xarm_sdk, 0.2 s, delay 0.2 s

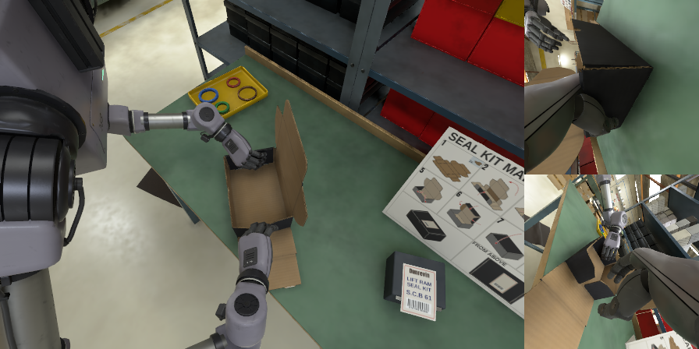R 296 -219 119, 45 30 -84, -6 95 30, 50, tips 15 14 124, 23 79 125, 5 79 126, -14 79 121, -35 80 110. L 356 99 30, 72 2 -69, 3 100 6, 4, tips 12 -37 123, 21 -55 124, 5 -56 124, -12 -56 121, -30 -54 109. Base. Camera 275 -452 841, 8 52 -85, 96 -26 -6
right.set_servo_cartesian([295.7, -218.6, 119.3, 160.2, 26.2, 174.3])
right.set_gripper_position(443)
right.move_thumb(14.9, 14.0, 124.4)
right.move_index(23.4, 78.7, 125.3)
right.move_middle(5.0, 79.3, 125.5)
right.move_ring(-13.6, 78.9, 121.4)
right.move_little(-34.9, 79.8, 109.6)
left.set_servo_cartesian([356.0, 99.3, 30.1, 175.0, 46.1, 174.8])
left.set_gripper_position(32)
left.move_thumb(12.0, -37.0, 123.3)
left.move_index(21.2, -55.2, 124.3)
left.move_middle(5.0, -55.9, 123.9)
left.move_ring(-11.5, -55.8, 121.5)
left.move_little(-29.6, -54.3, 109.1)
base.move(0.0, 0.0, 0.0)

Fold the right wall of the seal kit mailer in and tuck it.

right.set_servo_cartesian([268.7, -257.1, 92.6, 147.9, 14.1, 173.0])
right.set_gripper_position(445)
right.move_thumb(15.3, 13.4, 124.4)
right.move_index(23.2, 78.9, 125.3)
right.move_middle(5.0, 79.4, 125.5)
right.move_ring(-13.8, 79.3, 121.4)
right.move_little(-35.1, 80.1, 109.5)
left.set_servo_cartesian([355.3, 99.7, 23.4, 175.0, 47.1, 174.5])
left.set_gripper_position(0)
left.move_thumb(19.2, -68.1, 108.4)
left.move_index(20.2, -40.5, 118.1)
left.move_middle(5.0, -50.0, 121.0)
left.move_ring(-11.5, -50.5, 119.8)
left.move_little(-29.8, -52.2, 108.5)
